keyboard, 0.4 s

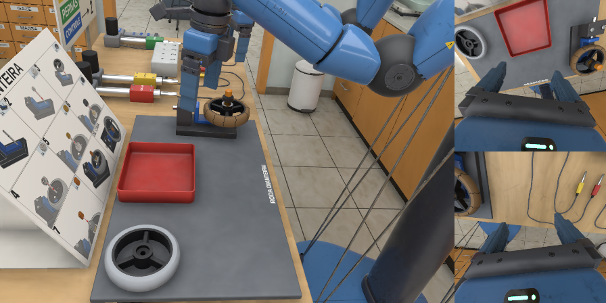R 54 372 1026, -6 100 -2, -37 -1 93, 94. L -22 303 602, -6 100 2, 35 0 94, 94. Camera 532, 6 59 81, 100 -10 0

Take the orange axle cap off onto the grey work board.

R> a2 w9 i2 e1 j3 L> d5 f3 w17 i2 e3 j1 x40
